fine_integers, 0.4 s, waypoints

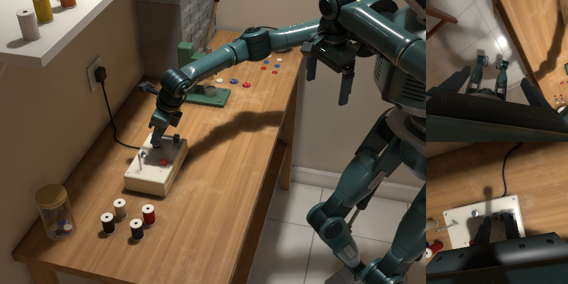R 664 -342 895, 24 -25 -94, -71 -71 1, 27. L 353 -5 1148, 0 0 -100, 0 -100 0, 110. Camera 1064 790 1829, -35 -69 -63, -88 48 -3
66433,-34154,89475,27385,-11319,4844,2730,35284,-522,114807,31414,21,-11,11000

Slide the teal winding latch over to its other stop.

61641,-33225,90245,27454,-11363,4747,3200,35253,-519,114812,31416,26,-10,11000
